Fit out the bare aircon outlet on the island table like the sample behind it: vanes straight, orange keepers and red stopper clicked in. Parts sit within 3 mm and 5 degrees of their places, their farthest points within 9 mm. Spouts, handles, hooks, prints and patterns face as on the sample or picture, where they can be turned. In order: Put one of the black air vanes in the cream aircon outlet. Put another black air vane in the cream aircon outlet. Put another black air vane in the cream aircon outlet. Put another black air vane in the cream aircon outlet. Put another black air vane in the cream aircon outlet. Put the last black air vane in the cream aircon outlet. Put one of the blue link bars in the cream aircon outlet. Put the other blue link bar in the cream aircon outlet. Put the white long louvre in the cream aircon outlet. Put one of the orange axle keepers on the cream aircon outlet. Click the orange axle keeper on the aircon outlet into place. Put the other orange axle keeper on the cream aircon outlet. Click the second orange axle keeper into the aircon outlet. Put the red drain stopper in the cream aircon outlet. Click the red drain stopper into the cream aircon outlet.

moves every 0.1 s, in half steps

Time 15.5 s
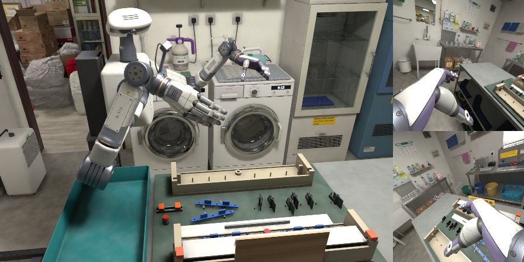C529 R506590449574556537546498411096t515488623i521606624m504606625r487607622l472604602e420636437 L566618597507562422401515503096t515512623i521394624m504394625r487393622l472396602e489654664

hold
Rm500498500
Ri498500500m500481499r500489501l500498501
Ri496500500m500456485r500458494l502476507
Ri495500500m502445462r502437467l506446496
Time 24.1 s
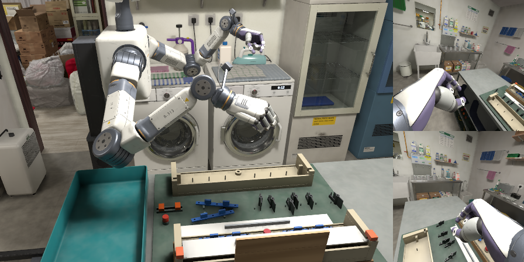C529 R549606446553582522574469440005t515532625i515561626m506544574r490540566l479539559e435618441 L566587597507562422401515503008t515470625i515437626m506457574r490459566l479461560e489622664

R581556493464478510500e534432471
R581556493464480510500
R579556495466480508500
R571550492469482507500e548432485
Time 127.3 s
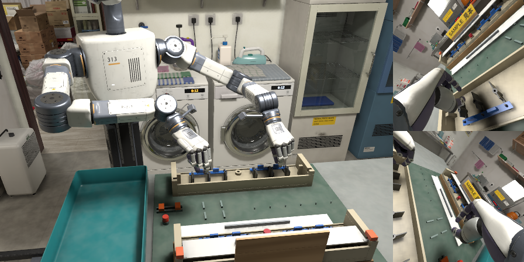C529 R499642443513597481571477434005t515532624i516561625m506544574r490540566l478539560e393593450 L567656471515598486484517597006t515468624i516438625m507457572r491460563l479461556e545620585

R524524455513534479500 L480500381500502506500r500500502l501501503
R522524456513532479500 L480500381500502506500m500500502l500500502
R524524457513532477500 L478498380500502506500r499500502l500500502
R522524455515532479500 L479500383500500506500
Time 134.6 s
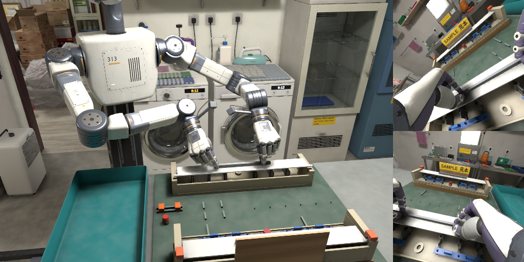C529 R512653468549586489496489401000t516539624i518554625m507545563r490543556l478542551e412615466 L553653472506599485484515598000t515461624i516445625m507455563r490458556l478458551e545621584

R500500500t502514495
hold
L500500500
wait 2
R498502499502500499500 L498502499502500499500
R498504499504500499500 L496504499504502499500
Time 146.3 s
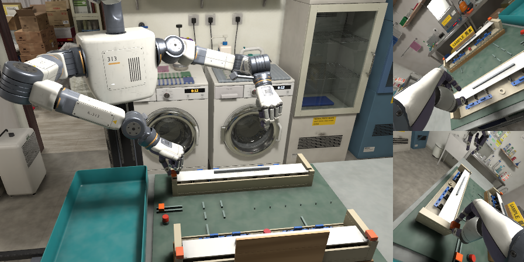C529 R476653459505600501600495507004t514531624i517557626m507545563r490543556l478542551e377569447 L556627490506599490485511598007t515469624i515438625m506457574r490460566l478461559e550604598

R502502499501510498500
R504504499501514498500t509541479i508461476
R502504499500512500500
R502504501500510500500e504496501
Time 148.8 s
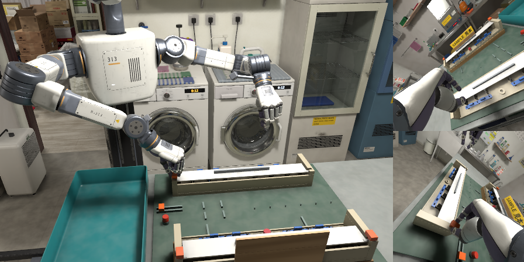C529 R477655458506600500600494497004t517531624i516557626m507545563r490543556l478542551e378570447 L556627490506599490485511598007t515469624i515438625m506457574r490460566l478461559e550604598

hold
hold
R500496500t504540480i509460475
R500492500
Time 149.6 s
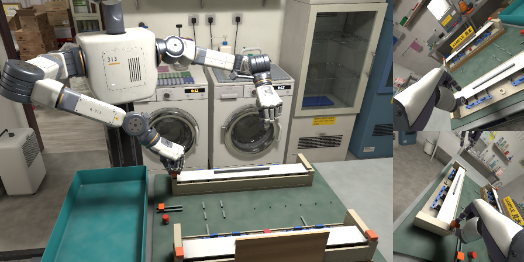C529 R477653458506600500600494497004t516531624i516557626m507545563r490543556l478542551e377569447 L556627490506599490485511598007t515469624i515438625m506457574r490460566l478461559e550604598

hold
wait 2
R500500500500498500500
R500502500499494502500
R500504500498490501500
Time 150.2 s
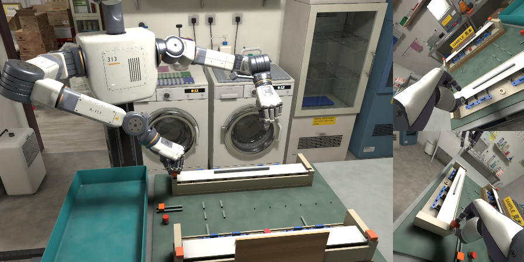C529 R477653458506600500600494499004t516531624i516557626m507545563r490543556l478542551e378568447 L556627490506599490485511598007t515469624i515438625m506457574r490460566l478461559e550604598

R502504501497486503500t503540480i509460474
R502504501496484505500e514492502
R502504499496482505500
R501504498497486503500
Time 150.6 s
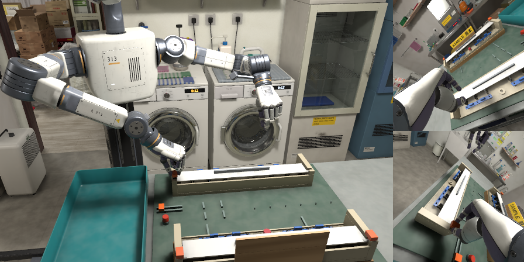C529 R477654458503600498600497508004t515531624i516557626m507545563r490543556l478542551e380567448 L556627490506599490485511598007t515469624i515438625m506457574r490460566l478461559e550604598

R500504500498490501500
R500504500
R500506500
R500508500
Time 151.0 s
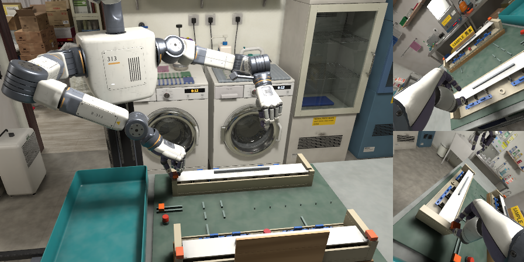C529 R477655458502600498599498513004t511532624i516557626m507545563r490543556l478542551e380569447 L556627490506599490485511598007t515469624i515438625m506457574r490460566l478461559e550604598

R500510500t510539481
R500510500
R500512500
Rt513539481i508461475
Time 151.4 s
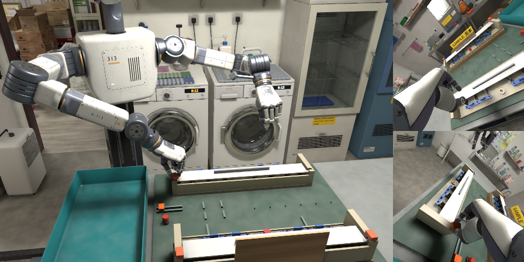C529 R477655458503600497599497513003t509532624i517557625m507545563r490543556l478542551e380569447 L556627490506599490485511598007t515469624i515438625m506457574r490460566l478461559e550604598

R500512500
hold
Rt514540480
hold
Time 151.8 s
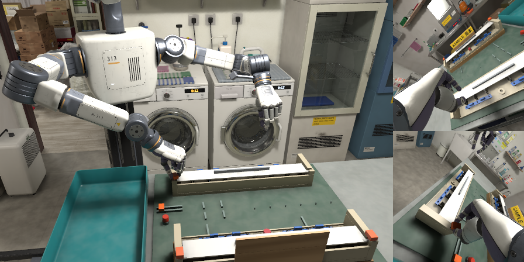C529 R477655458503600497599497513004t510532624i517557625m507545563r490543556l478542551e380570447 L556627490506599490485511598007t515469624i515438625m506457574r490460566l478461559e550604598

hold
R500510500
R500508500
R499504502
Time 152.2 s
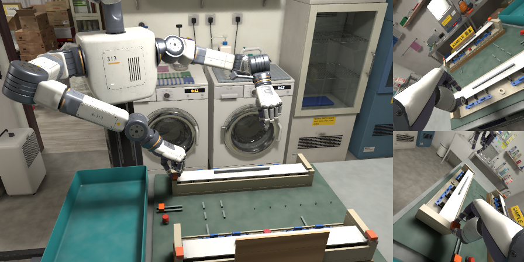C529 R477655458503600497599497513004t514531624i516557625m507545563r490543556l478542551e380570447 L556627490506599490485511598007t515469624i515438625m506457574r490460566l478461559e550604598

R499502502
Re506494502
hold
R499502502
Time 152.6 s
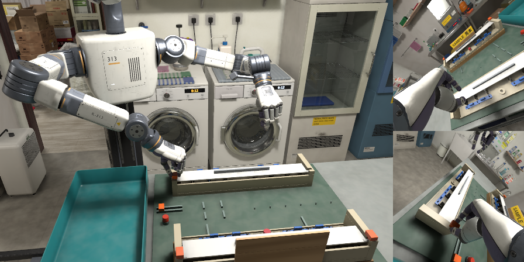C529 R477655458503600497599498513005t519531624i516557625m507545563r490543556l478542551e380569447 L556627490506599490485511598007t515469624i515438625m506457574r490460566l478461559e550604598

hold
Rt502540480i509461475
hold
hold
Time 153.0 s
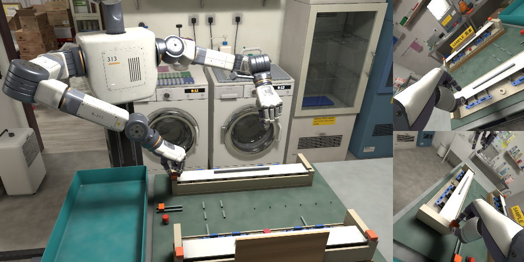C529 R477655458503600497599498513005t520531625i516557625m507545563r490543556l478542551e380569447 L556627490506599490485511598007t515469624i515438625m506457574r490460566l478461559e550604598

R499496502
R499492502
R500488500
R501490498
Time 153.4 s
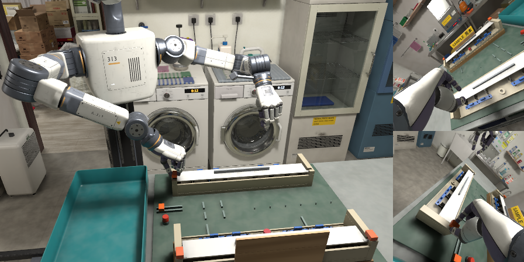C529 R477654458502600498599498513005t519531625i516557625m507545563r490543556l478542551e380568448 L556627490506599490485511598007t515469624i515438625m506457574r490460566l478461559e550604598

R501492498
Rt501540480
hold
hold
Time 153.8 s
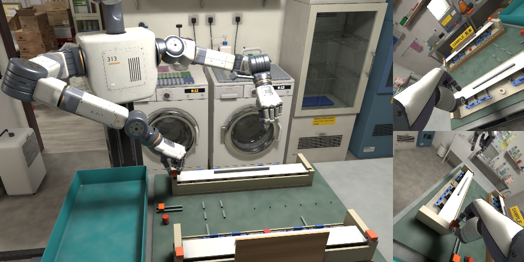C529 R477653458502600497599498513005t519531624i516557625m507545563r490543556l478542551e380568448 L556627490506599490485511598007t515469624i515438625m506457574r490460566l478461559e550604598

hold
R500500500500498500500
R500502500500492500500
R501504498499486502500
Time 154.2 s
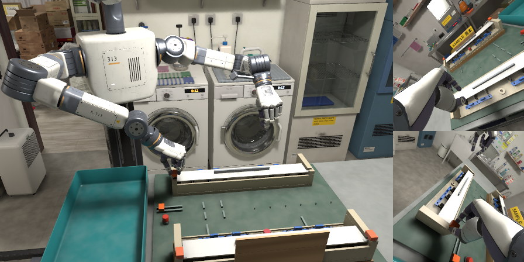C529 R477653458503600498599498515005t518531624i516557625m507545563r490543556l478542551e379568447 L556627490506599490485511598007t515469624i515438625m506457574r490460566l478461559e550604598

R501506498499480502500
R502504499499482502500t501540480i509460474
R500504500500486500500
R500504500
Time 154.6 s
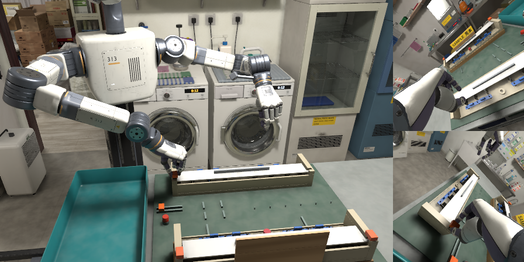C529 R477654458502600497597499525005t517531624i516557625m507545563r490543556l478542551e379574447 L556627490506599490485511598007t515469624i515438625m506457574r490460566l478461559e550604598

R500506500
R500510500
R500512500
R500512500
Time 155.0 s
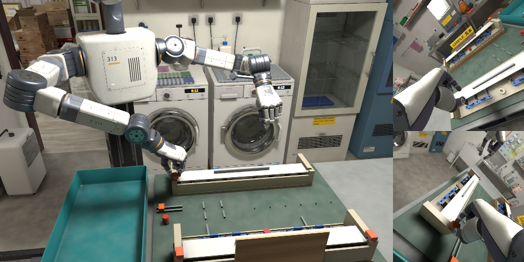C529 R477655458502600497596498526004t513531624i516557625m507545563r490543556l478542551e378575447 L556627490506599490485511598007t515469624i515438625m506457574r490460566l478461559e550604598

R500512500
R500514500
hold
R501512498499500502500t513539481
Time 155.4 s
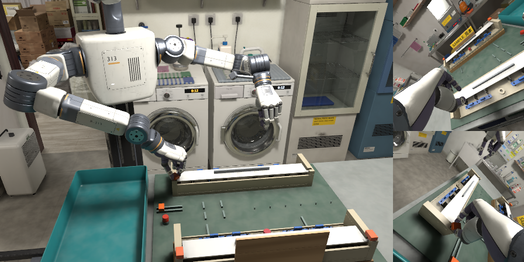C529 R477656458503600497596498526003t507532623i517556625m507545563r490543556l478542551e379576447 L556627490506599490485511598007t515469624i515438625m506457574r490460566l478461559e550604598

hold
Rt517539481
hold
Rt518539481i508462475
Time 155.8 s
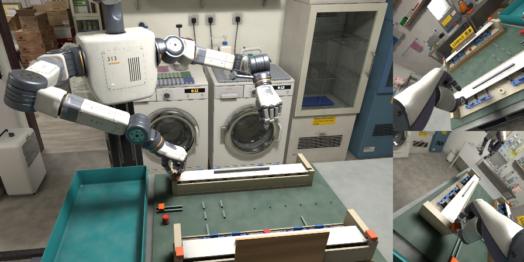C529 R478656458502600497596499526003t506532623i517556625m507545563r490543556l478542551e379575447 L556627490506599490485511598007t515469624i515438625m506457574r490460566l478461559e550604598

hold
hold
R499510498t517540480i508462476
R498506499
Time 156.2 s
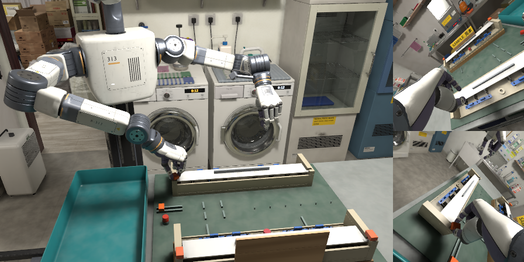C529 R478656458502600497596499526004t511531624i517556625m507545563r490543556l478542551e379575447 L556627490506599490485511598007t515469624i515438625m506457574r490460566l478461559e550604598

R500504500
R499502502
hold
Rt500540480
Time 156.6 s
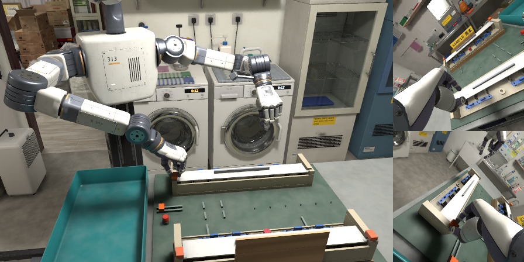C529 R477656458502600497596499526004t524531624i516556625m507545563r490543556l478542551e379575447 L556627490506599490485511598007t515469624i515438625m506457574r490460566l478461559e550604598

hold
hold
hold
Rt498540480i509461475
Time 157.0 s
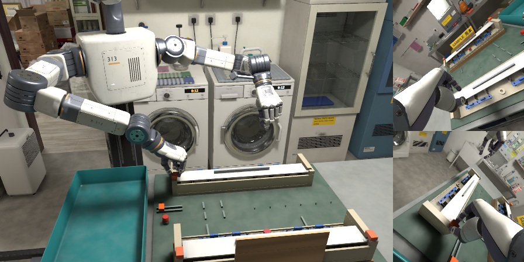C529 R477656458502600497596499526004t523531624i516556625m507545563r490543556l478542551e379575447 L556627490506599490485511598007t515469624i515438625m506457574r490460566l478461559e550604598

hold
hold
R500496500t497533486i507466481
R500490500501502498500t496528489i506470485
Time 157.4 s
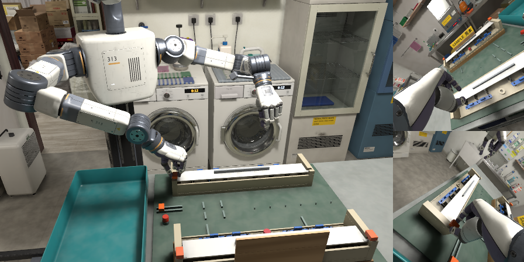C529 R477656458502600497596499526004t520531624i516557625m507545563r490543556l478542551e379575447 L556627490506599490485511598007t515469624i515438625m506457574r490460566l478461559e550604598

R498490501502506499500t496525491i505474487e496484501
R496492501503512497500t497522493i504476489
R496496501505514497500t500520493i504478490
R495496503506516495500t503520494i503479491
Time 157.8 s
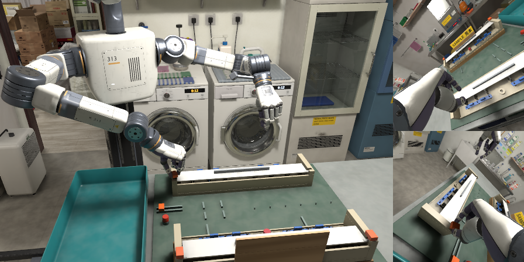C529 R477654458503600498598497522005t513530625i518556626m507545563r490543556l478542551e378572447 L556627490506599490485511598007t515469624i515438625m506457574r490460566l478461559e550604598

Rt505519495i502481492
R498498499501506496500t506518495i503482492
R500500500501504498500t505518495i502483493
hold
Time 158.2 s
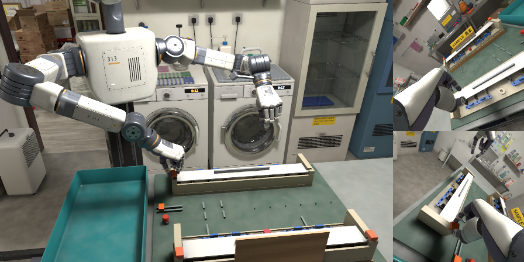C529 R477654459505600500599495515006t514529625i520556626m507545563r490543556l478542551e377571447 L556627490506599490485511598007t515469624i515438625m506457574r490460566l478461559e550604598

hold
hold
Rt505517495
Ri501484493
